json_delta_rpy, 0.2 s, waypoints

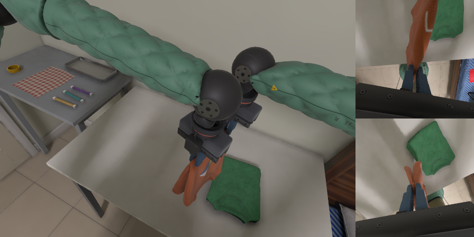R 685 -162 309, 0 0 -100, -38 -92 0, 7. L 552 -109 309, 0 1 -100, -38 -93 0, 8. Base. Camera 287 -124 711, 67 20 -71, 37 -93 9

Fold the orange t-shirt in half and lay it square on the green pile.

{"right": {"position": {"x": -9.9, "y": -23.3, "z": 1.5}, "rotation": {"roll": 0.0, "pitch": 0.1, "yaw": -5.9}, "grip": 0.07}, "left": {"position": {"x": -3.3, "y": -9.1, "z": 0.7}, "rotation": {"roll": -0.2, "pitch": -0.5, "yaw": -6.1}, "grip": 0.04}, "base": {"forward": 0.1, "left": 0.0, "turn_left": 0.0}}
